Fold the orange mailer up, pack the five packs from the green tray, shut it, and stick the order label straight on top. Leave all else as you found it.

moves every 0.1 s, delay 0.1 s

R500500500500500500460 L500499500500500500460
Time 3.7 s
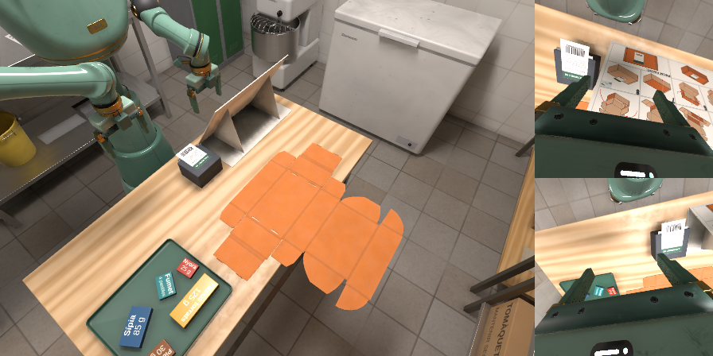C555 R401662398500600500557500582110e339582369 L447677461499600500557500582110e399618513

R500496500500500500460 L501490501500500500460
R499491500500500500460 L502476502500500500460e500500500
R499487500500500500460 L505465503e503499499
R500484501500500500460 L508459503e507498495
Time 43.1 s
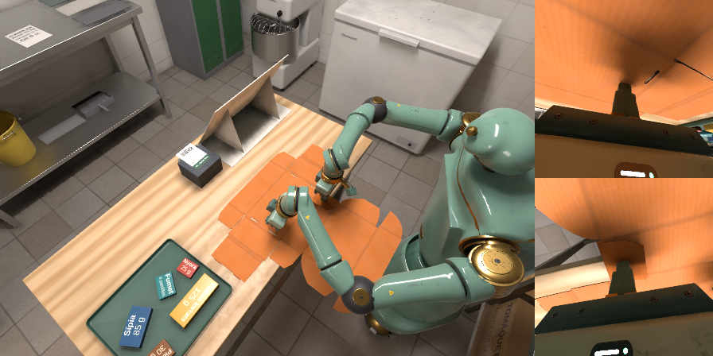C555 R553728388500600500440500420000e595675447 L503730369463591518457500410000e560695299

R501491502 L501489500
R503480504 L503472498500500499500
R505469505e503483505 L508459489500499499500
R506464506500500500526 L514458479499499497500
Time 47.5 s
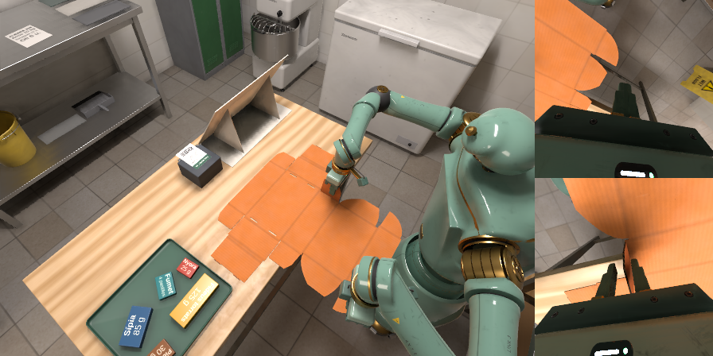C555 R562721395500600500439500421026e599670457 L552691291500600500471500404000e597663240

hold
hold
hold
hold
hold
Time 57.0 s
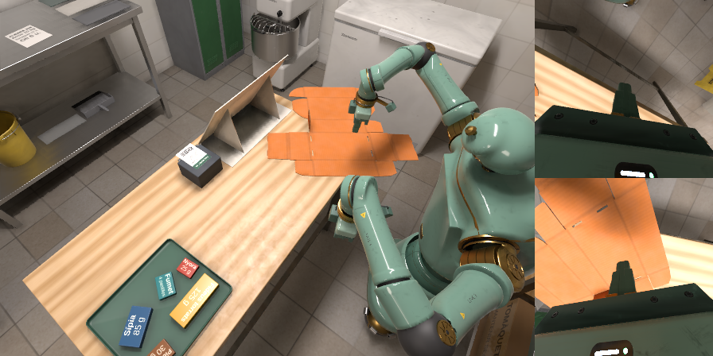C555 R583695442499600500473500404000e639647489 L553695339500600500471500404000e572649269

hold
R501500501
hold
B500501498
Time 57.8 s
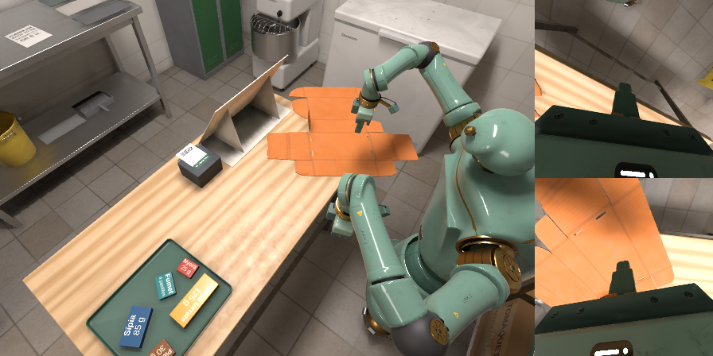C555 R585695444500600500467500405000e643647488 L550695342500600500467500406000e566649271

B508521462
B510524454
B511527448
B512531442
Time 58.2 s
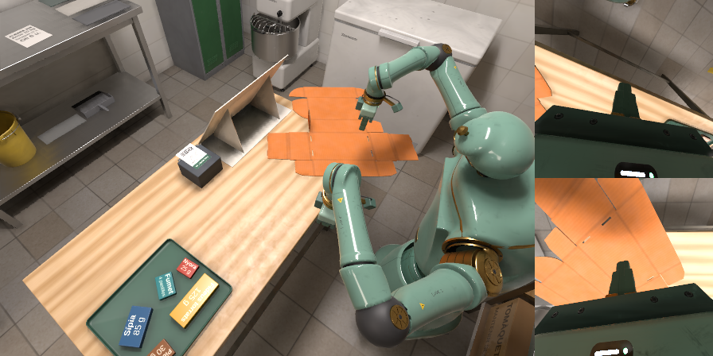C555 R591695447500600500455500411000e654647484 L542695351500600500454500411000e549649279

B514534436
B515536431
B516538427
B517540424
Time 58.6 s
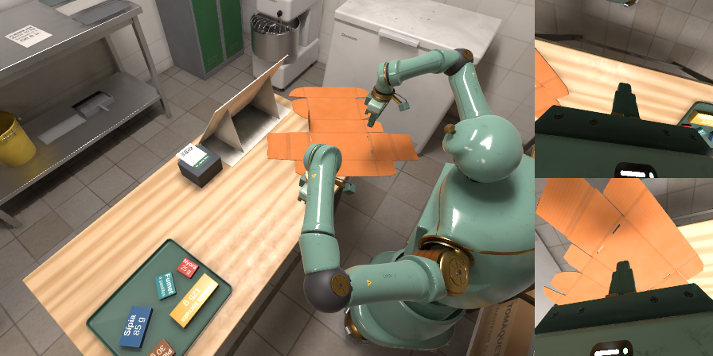C555 R601695452500600500438500422000e669647475 L533695367500600500437500422000e525649296

B518542420
B519543418
B519542418
B519543417
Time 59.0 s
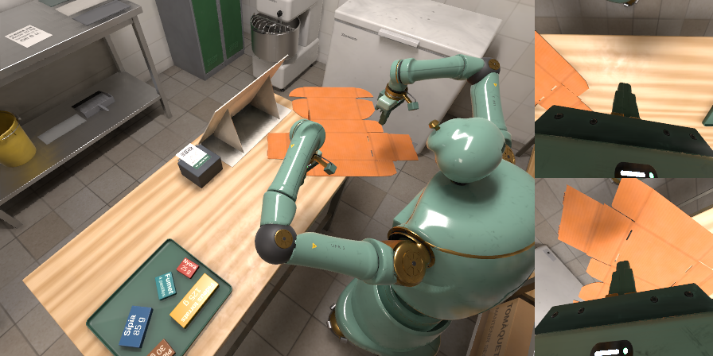C555 R613695454500600500420500439000e685647460 L527695389501600500420501440000e501649322

L501499500 B518543417
B518543418
B518542421
B517540424
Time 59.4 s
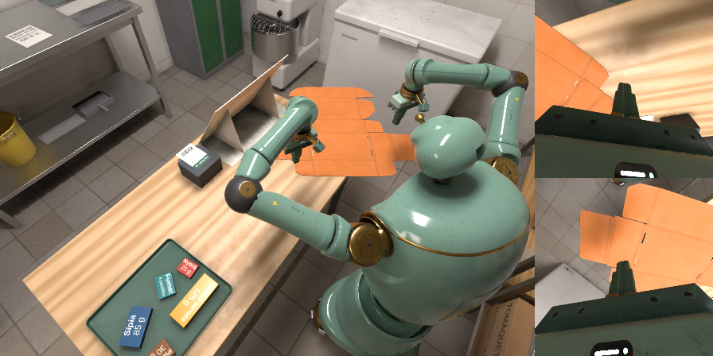C555 R625695454500600501408500461000e697647441 L526694412501600500408500462000e485649352

B516538427
B515535432
B514533437
B513531442
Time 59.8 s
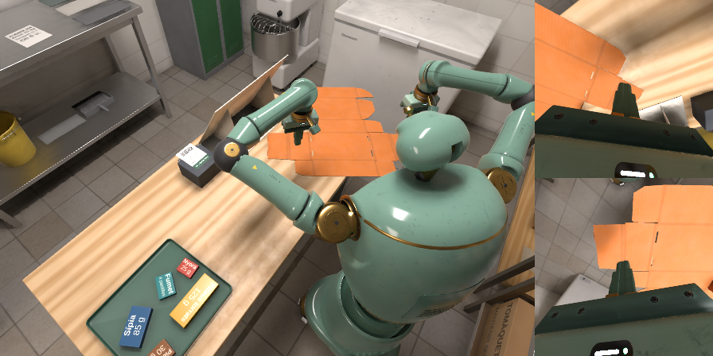C555 R636695451500600500402500481000e703647424 L530694430500600500402500482000e477649381

B511528448
B510524455
B508520462
B506516469
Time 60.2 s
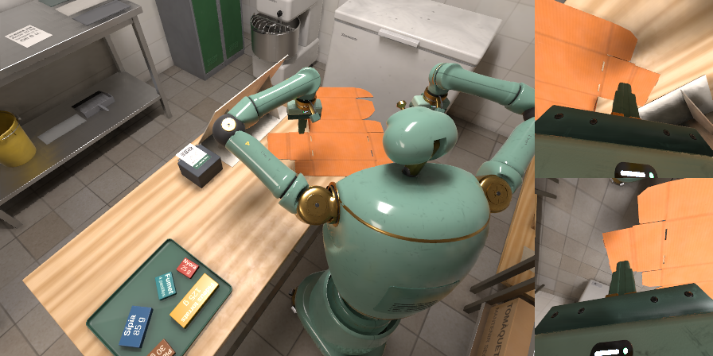C555 R642695448500600500400500495000e705647412 L534695443500600500400500496000e475649401

R500499499 B504512477
B503508485
hold
hold
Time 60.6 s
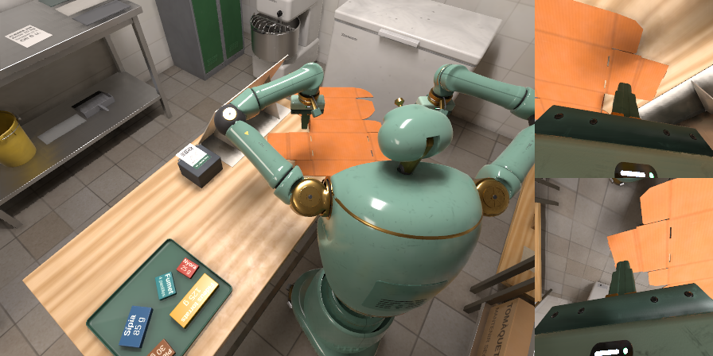C555 R644695447500600500400500500000e705647407 L536695447500600500400500501000e475649408

hold
hold
hold
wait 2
R496504513 L510503506
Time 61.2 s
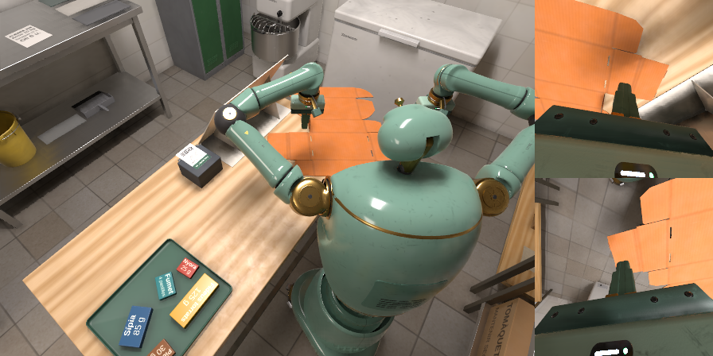C555 R644695447500600500400500500000e705647407 L536695446500600500400500501000e475649408

R492510527 L520507513
R490514537500501500500 L527511518
R488515541 L530512520
R487517542 L531514519
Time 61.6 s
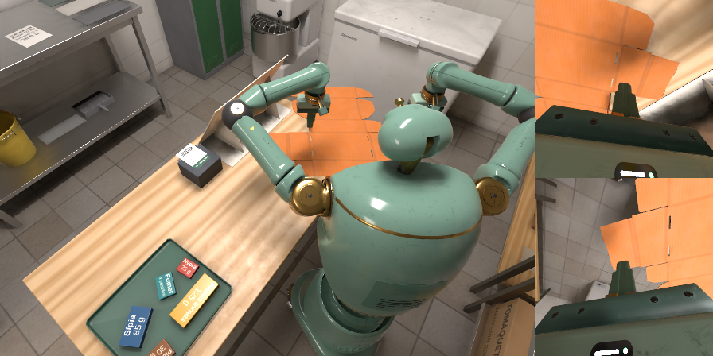C555 R641699459500600500400500500000e697650417 L545698453500600499400500501000e484649417

R488520541501501500500 L529517518501501500500
R490525537 L527523518
R491528532 L525529517
R493529526 L521534514
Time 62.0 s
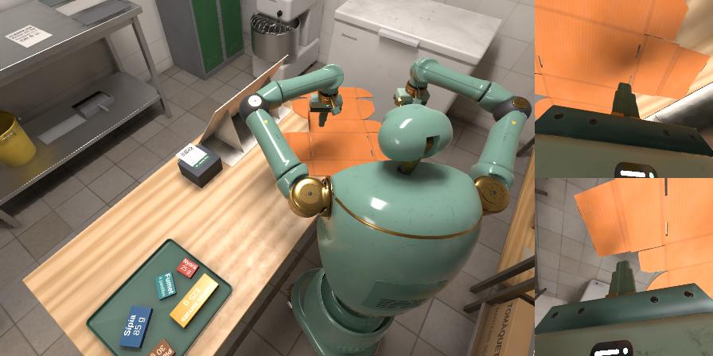C555 R636709476500600499400500501000e687657426 L558707461500600500400500501000e496654426

R494529520 L517536511
R495526514 L512533508
R497521510 L509527505
R499512505 L505515502
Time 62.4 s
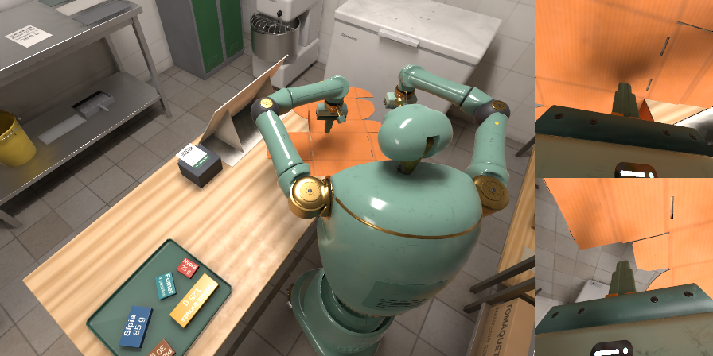C555 R633721484500600500400500501000e682665430 L564722465500600500400500501000e501663431

L501505500
hold
L500499499
R499501500 L501499501
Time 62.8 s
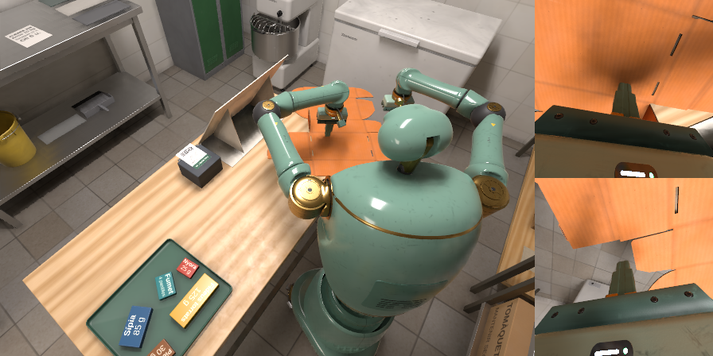C555 R633723485500600500400500501000e682665430 L565725466500600500400500502000e501664431

R497511500 L502501511
R495519500500501500500 L504503521
R497515500 L505505526
L504506526
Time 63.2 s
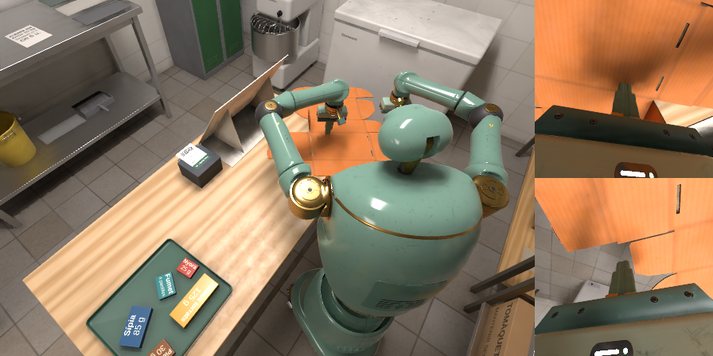C555 R632729485500600500400500502000e680669431 L566726472500600500400500501000e506666433

L502507520
L501509513
L501511507
R500500500 L500510502
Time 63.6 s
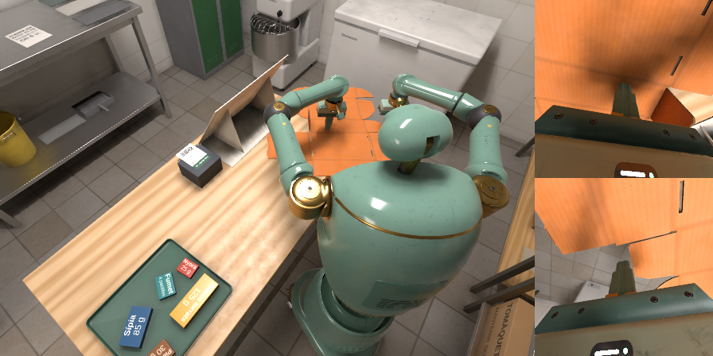C555 R632729485500600500400500502000e681669431 L568730480500600500400500502000e511670435

R499505500 L500505500
R498510499
R497509500
R496503500
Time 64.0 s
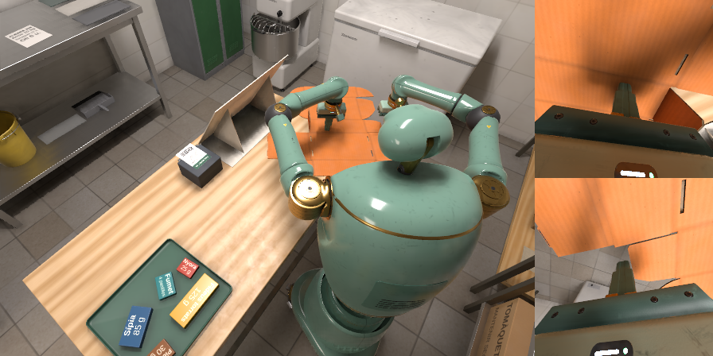C555 R631732485500600500400500502000e680670431 L568731480500600500400500502000e511670435

R496500500
R496500500
hold
hold
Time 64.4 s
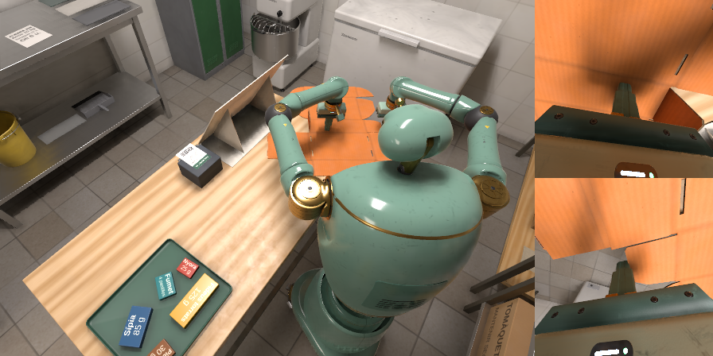C555 R630733485501600500400501502000e679671432 L568731480500600500400500502000e511670435

L500504499500500500500
hold
R497497500500500502500
R496489500500500508500 L501504499
R494481500500500515500 L502505499
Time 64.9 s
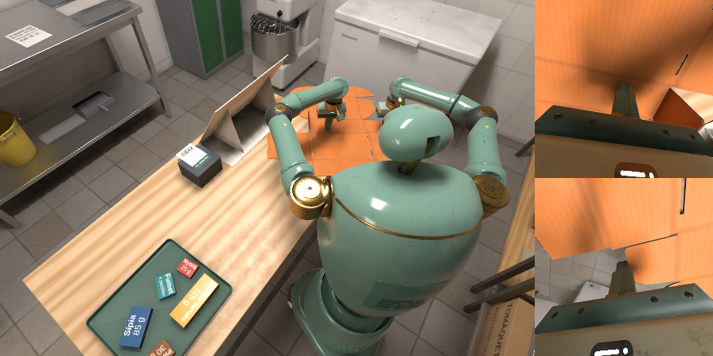C555 R630732485499600500400499502000e681670431 L568731480500600500400500502000e511670435

R493478500500500518500 L503505499
R491480500500500519500 L503505499
R488483500500500519500 L503505499
R486485500501500518500
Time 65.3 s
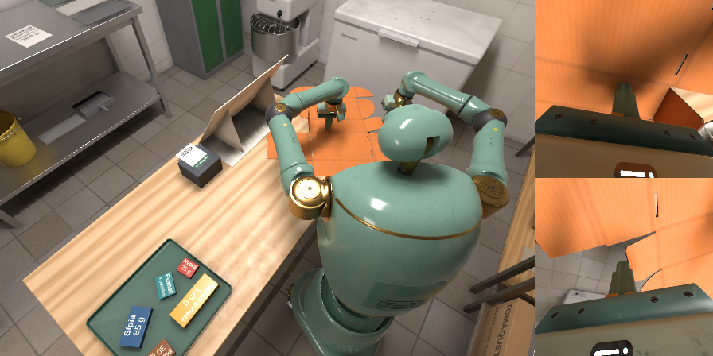C555 R626722485470595500405470502000e688672428 L568731480500600500400500502000e511670435

R481488500501500514500
R478492501500500508500
R476494501500500500500
R475496501500500493500
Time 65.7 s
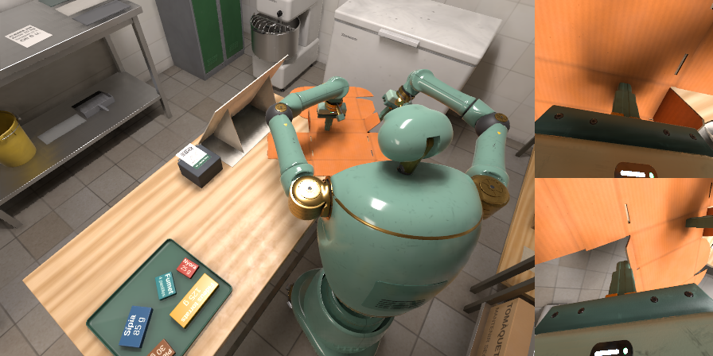C555 R617718485458591501409458502000e686673429 L568731480499600500400499502000e512670435

R474498501500500489500
R473501501500500487500
R474508501500500485500
R476513500500500485500
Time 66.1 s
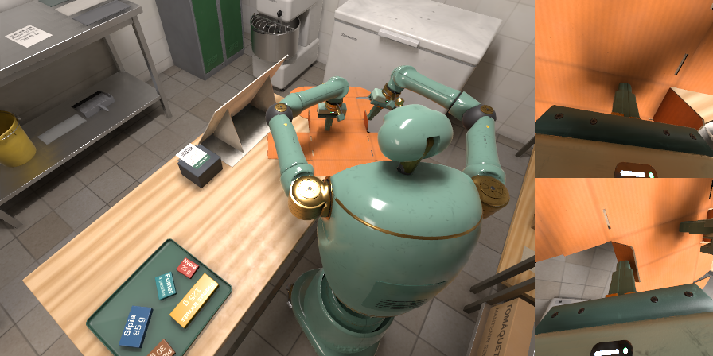C555 R607719485473596501404473502000e671668434 L568731480499600500400499502000e512670435

R481516500500500486500
R487517501500500488500
R492516501500500490500
R495514500500500491500
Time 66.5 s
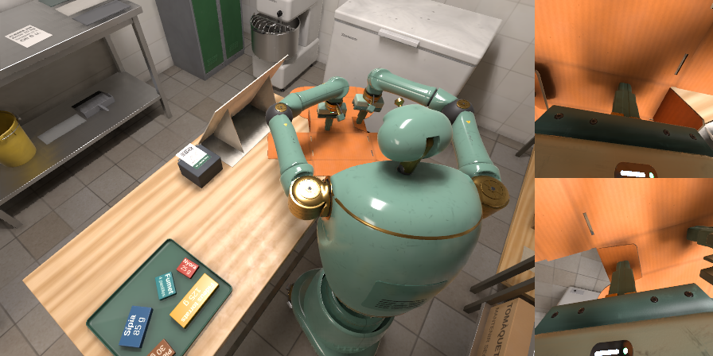C555 R600725485493600500400493502000e656668437 L568731480500600500400500502000e512670435

R498509500
R500501500 L502503498
R503490499500500500500 L499493493
R505477498 L494481486
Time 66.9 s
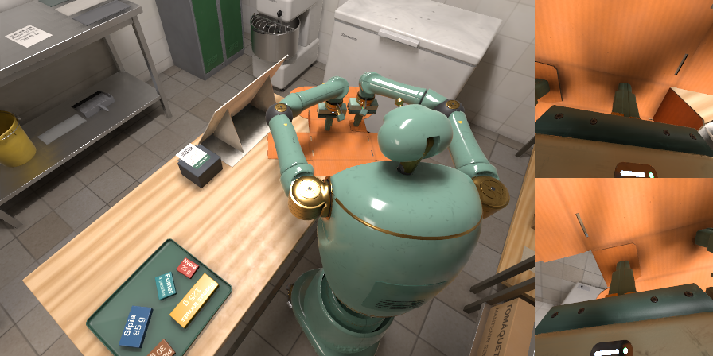C555 R599728485500600500400500502000e654667437 L568731480500600500400500502000e511669435

R510464491500500500500 L483473475
R514461483 L474476465
R520473472 L468487460
R525487463 L464495458
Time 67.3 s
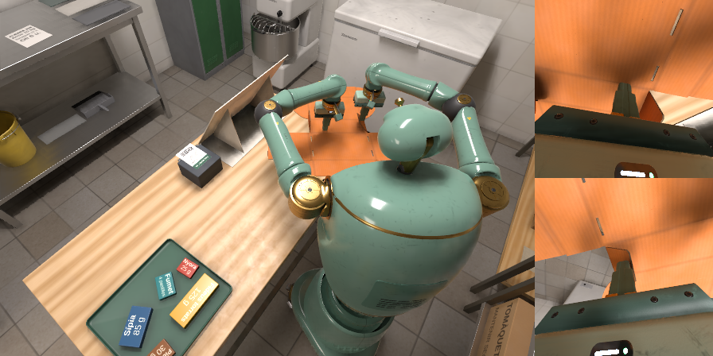C555 R604713481500600501400500502000e663658434 L560721468500600501400500502000e496662428

R528498457 L463498456
R526503455 L464499456
R525507454 L464499456
R524510455 L463499457
